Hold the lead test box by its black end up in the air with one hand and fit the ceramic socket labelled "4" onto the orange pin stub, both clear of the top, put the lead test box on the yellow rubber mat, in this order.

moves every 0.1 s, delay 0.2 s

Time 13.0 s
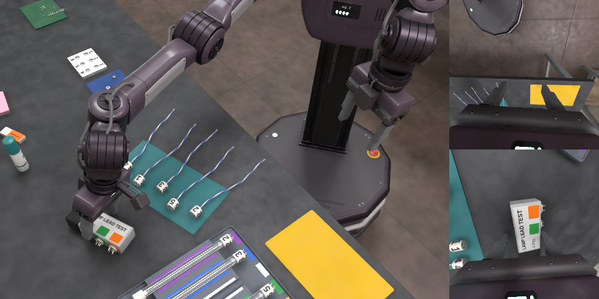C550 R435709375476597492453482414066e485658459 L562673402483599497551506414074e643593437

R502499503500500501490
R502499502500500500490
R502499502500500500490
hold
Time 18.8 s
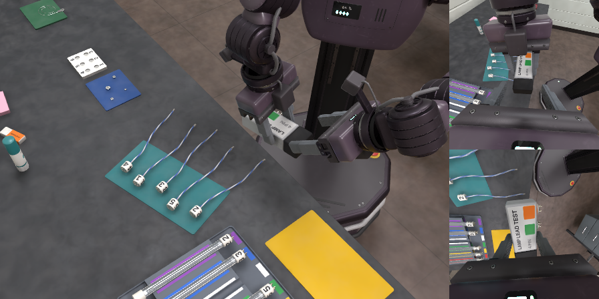C550 R524668400527596498566483573049e482607473 L535659390445565552569500573074e631612424

L492514509503500498500
L490517511503500498500
L490516512
L492512511500499499460
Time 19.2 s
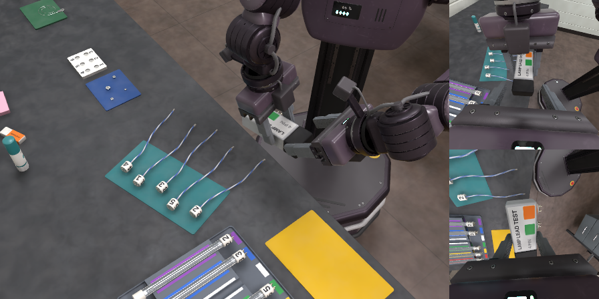C550 R524668400527596498566483573049e482607473 L532663392447565554569496572074e629614423

L495507508500500500460
L498503504500500500460
L500501502500500500460
L501499501500500500460
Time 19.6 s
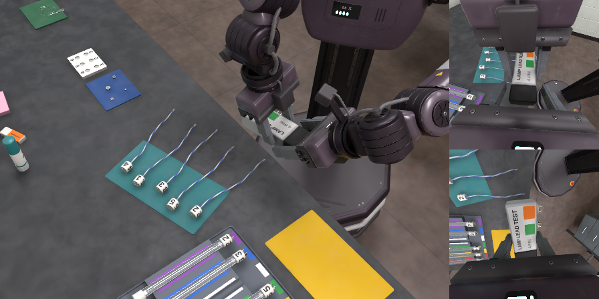C550 R524668400527596498566483573049e482607473 L528669397447565555569494572064e626615423

R500499501 L501499502500500500490
L501499502500500500490
L502499502500500500490
hold
hold
